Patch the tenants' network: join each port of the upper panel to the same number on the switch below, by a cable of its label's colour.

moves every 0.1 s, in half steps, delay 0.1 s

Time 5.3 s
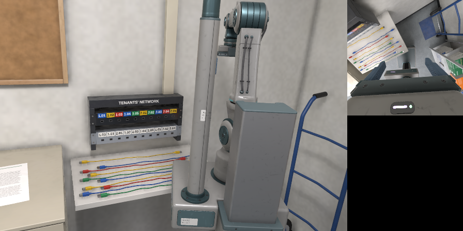C516 R569542568500600500600500500110e563484481

hold
B495500494
B483500479
B467501459
R504496493 B456502444
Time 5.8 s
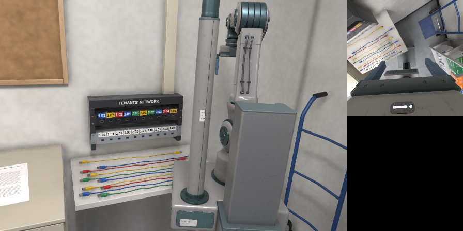C516 R572542565500600500600500496110e564484478

B452503440
B458502449
R499502502 B471501466
hold
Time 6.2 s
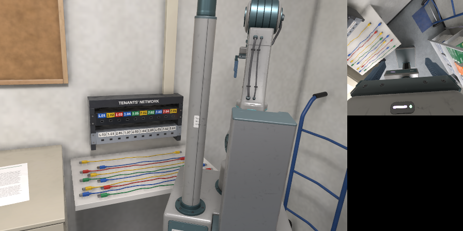C516 R589541542500600501598500481110e566484459

R498502507 B499500505
B502500519
R498500501 B501500530
B500500540
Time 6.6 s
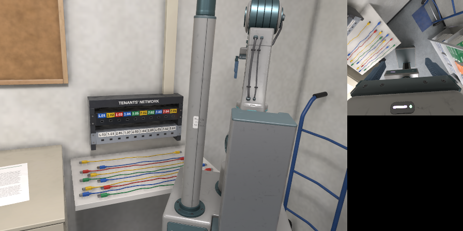C516 R587542542500600500598500482110e566484457

R498500501 B500500550
B500500558
B500500566
B500500572
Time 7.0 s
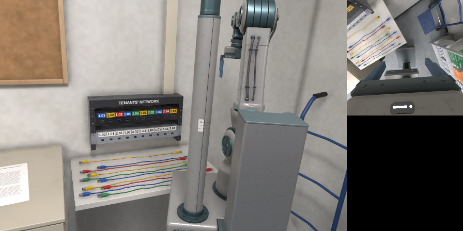C516 R570542545500600500600500497110e562484457

B500500578
R498500501 B500500581
B500500584
R499500498 B500500585
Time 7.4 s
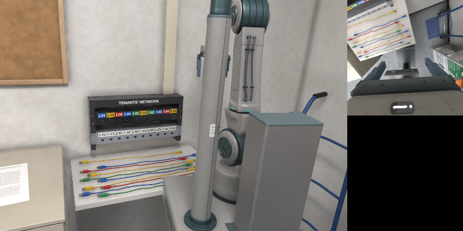C516 R544542544500600500598500519110e557484457

B500500584
B500500580
B500500576
B500500571
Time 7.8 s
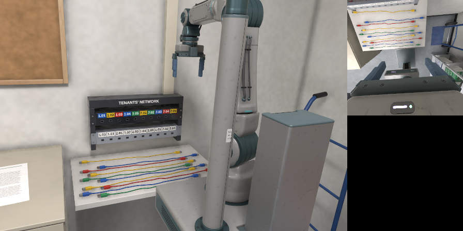C516 R518542536500600500591500542110e551484455

B500501564
B500501555
B500501545
R502500501 B500501535
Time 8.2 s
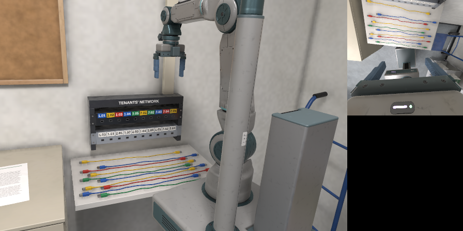C516 R500542527500600500582500557110e546484452

B500501524
B500501513
R502500501
hold
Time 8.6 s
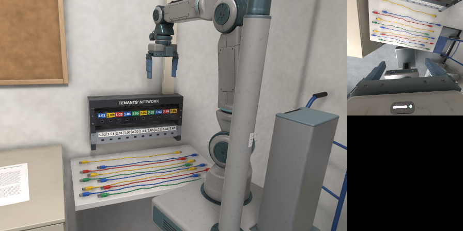C516 R494542523500600500578500562110e545484451

R501500502
hold
hold
hold
B500500500
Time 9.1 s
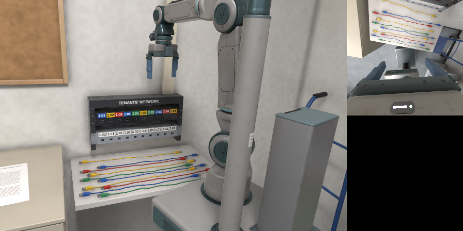C516 R494542523500600500578500562110e544484451

R500506500
R500516500e500516500
R500526500e500530500
R500536500e500540500
R500544500e500542500
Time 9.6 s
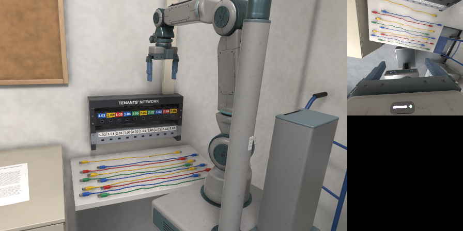C516 R494545523500600500578500562110e544487451

R500554500e500544500
R500552500e500544500
R500546500e500544500
R500542500e500544500
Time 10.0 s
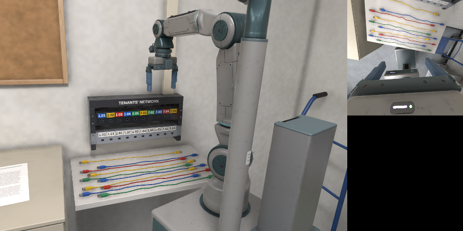C516 R494555523500600500578500562110e544495451

R500542500e500544500
R500544500e500544500
R500546500e500544500
R500542500e500544500
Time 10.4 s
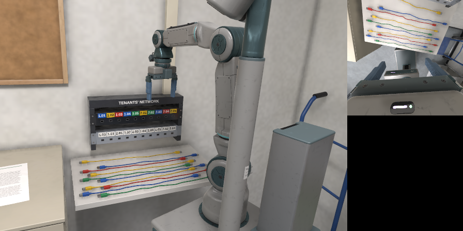C516 R494564523500600500578500562110e544505451

R500542500e500544500
R500542500e500544500
R500544500e500544500
R501544502e500544500
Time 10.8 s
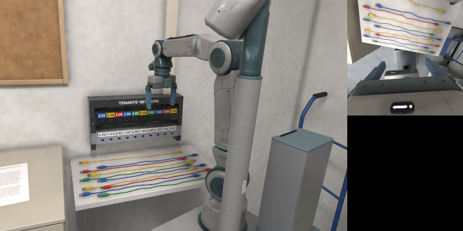C516 R494574523500600500578500562110e544514451

R502542501e500544500
R502542499e500544500
R499544498e500544500
R498544499e500544500
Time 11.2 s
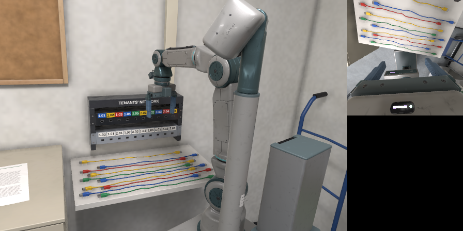C516 R494583523500600500578500562110e544523451

R500542500e500544500
R501540502e500544500
R500532500e500544500
R500522500e500532500
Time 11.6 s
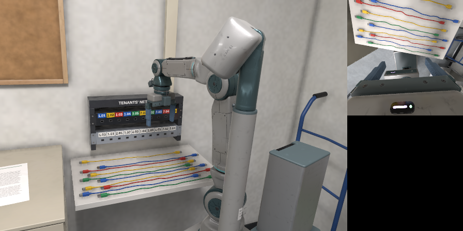C516 R494592523500600500578500562110e544532451

Re500516500
hold
R500502500
hold
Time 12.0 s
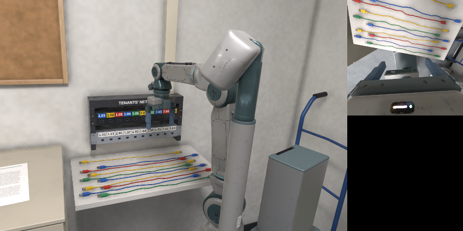C516 R494594523500600500578500562110e544537451

hold
R493502510505504505460
R482502526513508509460
R469502544523514516460
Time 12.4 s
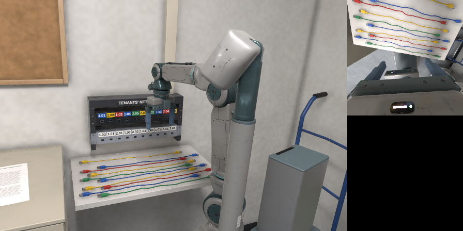C516 R494594524499600501579500561095e545536451

R456502558531518522460
R450502566536522525460
R451502568538522523488
R457502560535520519500
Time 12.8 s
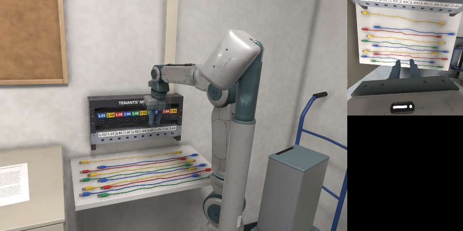C516 R486595535487597522586500551024e545536451

R464500548529516515500
R474500532522510510500
R483500521514506506500
R493500510
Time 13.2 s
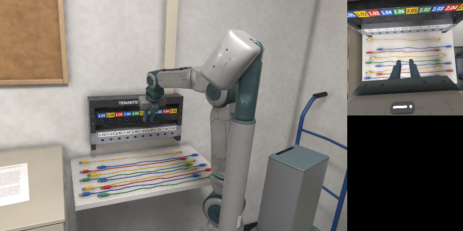C516 R478595545481588543591500541022e543537451

hold
R500500500501500502500
hold
hold
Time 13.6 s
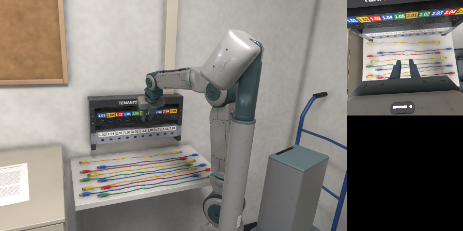C516 R477595547480587546592500540022e543537451

hold
R511514516500502500528
R522530533502504499500
R539552558504514501500
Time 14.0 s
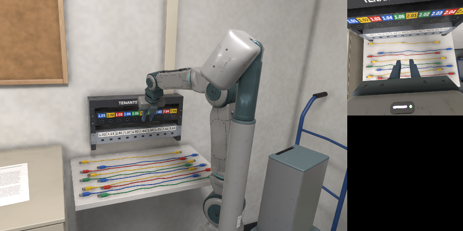C516 R478596547480586546592500539036e543537451

R550566573509524502500
R562580586511532503500
R564586594514534504500
R567588597514536504500
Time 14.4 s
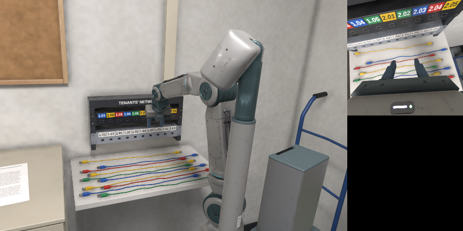C516 R488609561487584553597500525050e538538457

R567588597513536503500
R566588596515536500500
R566590594515536500500
R561590591514534498500
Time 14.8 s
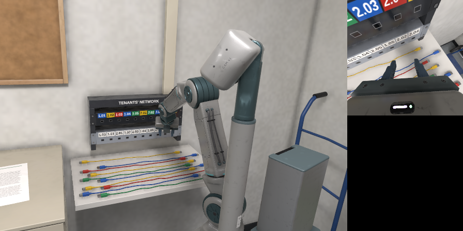C516 R502627581500578562600500499050e526543469

R557590584514532498500
R544582567512528497500
R533570549508522498500
R522552533506512498500
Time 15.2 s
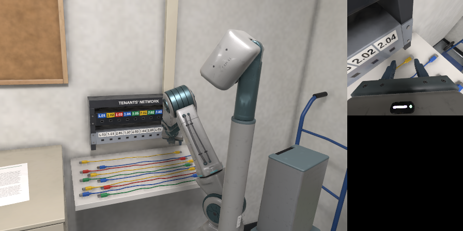C516 R514645598516572567597500477050e509557484

R516534520
R507516509
hold
hold
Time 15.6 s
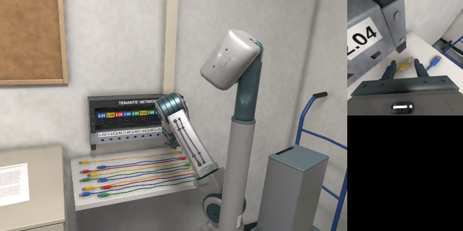C516 R518653603520570568596500471050e503564489

hold
hold
R504512505498502501500
R507522510
R507526510
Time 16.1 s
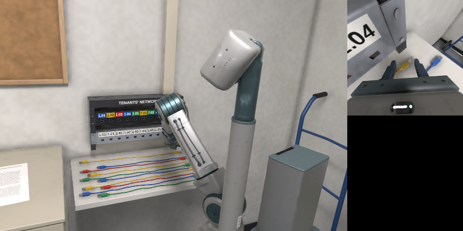C516 R518654604521571567596500471050e503564490

R503520503
R500512500
hold
hold
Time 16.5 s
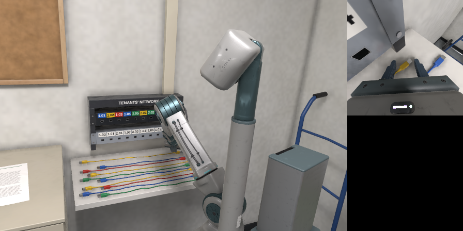C516 R519658605521571567596500471050e503567492

hold
R500502500
R500506500
R500508500
R500508500
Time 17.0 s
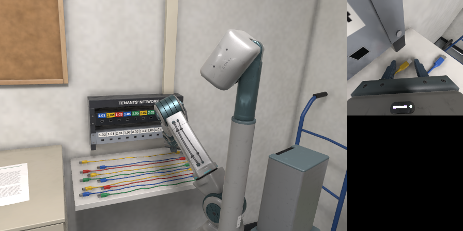C516 R519659605521571567596500471050e502567493

R500508500
R500508500
R500500500
hold
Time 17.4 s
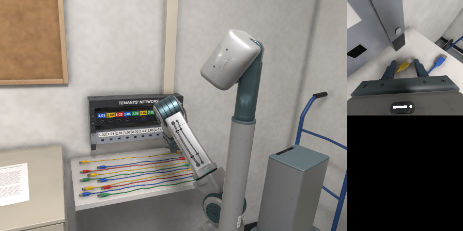C516 R519659605521571568596500471050e502568493

hold
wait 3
R500502500501500502460
R502504499501498502460
R500504500500498500461
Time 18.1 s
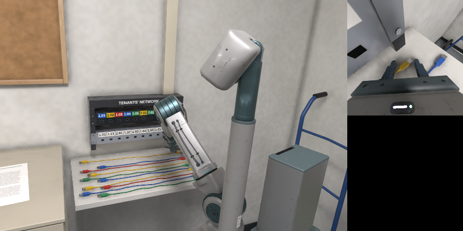C516 R519659605521571567596500471039e502568493

hold
hold
hold
hold
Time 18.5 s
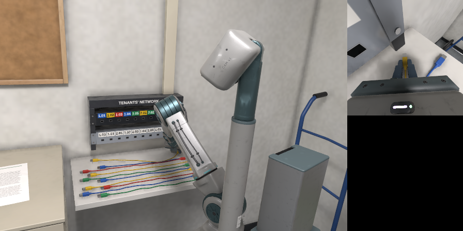C516 R519659605520571568596500472012e502568493

R502484493
R505460482500502500500
R503426460502508499500
R499408436500516500500
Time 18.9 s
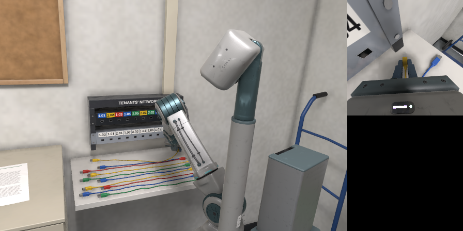C516 R519654602521571568596500471012e503565490

R486402415500528500500
R478406400500538500500
R467414389499546498500
R465418383501550498500
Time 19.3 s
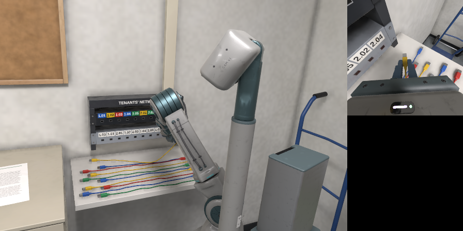C516 R516635584534571562587501452012e500556471

R464424381501548498500
R463430377500542500500
R466438372500536500500e510484412
R467444368499528498500
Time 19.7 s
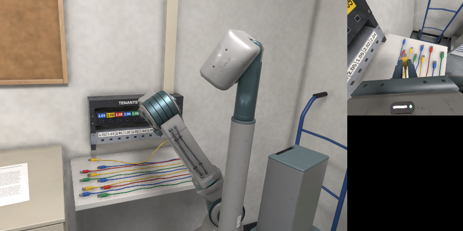C516 R508620559551571549568501427012e496554450

R466452364499522498500
R468456366499516498500
R484460376500514500500
R505468401500512500500
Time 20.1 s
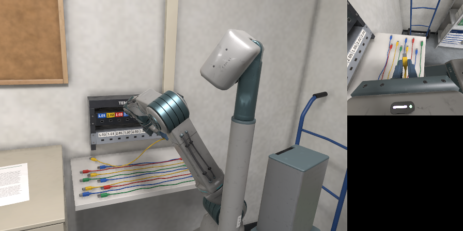C516 R501610532557571541558501419012e502550431

R538490481500504500500
R568514564499496498500
R582528612499494498500
R583528616500492500500
